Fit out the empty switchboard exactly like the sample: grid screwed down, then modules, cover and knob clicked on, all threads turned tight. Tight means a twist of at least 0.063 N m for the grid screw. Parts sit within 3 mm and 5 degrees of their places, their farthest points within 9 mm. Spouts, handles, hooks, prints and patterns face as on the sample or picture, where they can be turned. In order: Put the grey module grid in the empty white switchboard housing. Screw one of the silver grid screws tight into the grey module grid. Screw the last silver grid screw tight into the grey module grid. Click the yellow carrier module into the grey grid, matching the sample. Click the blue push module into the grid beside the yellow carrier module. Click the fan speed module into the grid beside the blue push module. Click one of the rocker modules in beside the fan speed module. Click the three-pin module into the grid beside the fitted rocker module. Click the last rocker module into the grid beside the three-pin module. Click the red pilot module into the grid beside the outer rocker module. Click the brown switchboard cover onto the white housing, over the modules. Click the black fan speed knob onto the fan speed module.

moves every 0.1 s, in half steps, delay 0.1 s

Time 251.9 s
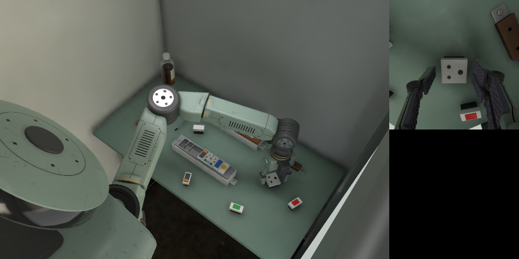C552 R562772406500600500596500528061e474698424

R500500502500500500469
hold
R500500500
hold
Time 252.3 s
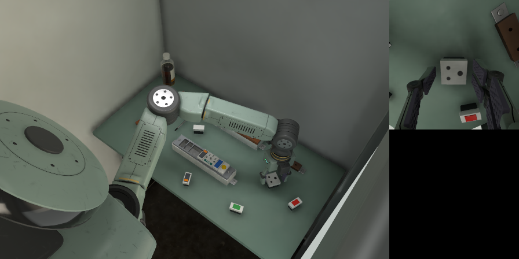C552 R562772406500600500596500528058e474698424

hold
hold
hold
hold
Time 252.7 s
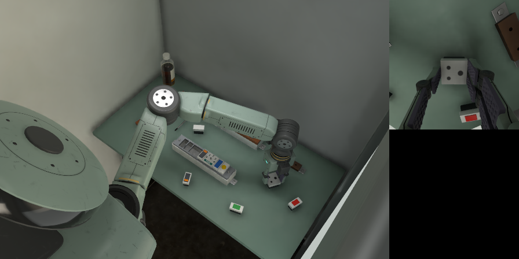C552 R561772406500600500596500528042e474698424

hold
hold
hold
hold
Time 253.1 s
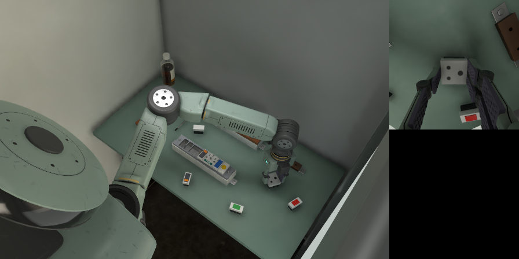C552 R561772406500600500596500528042e474698424

R500490500
R500478500
R500456500
R498438502
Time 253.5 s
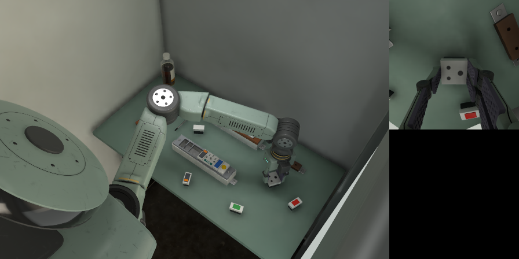C552 R561768406500600500596500528042e473695424

R484432507500496502500
R467436514500492500500
R441456523500486500500
R418478535500478502500
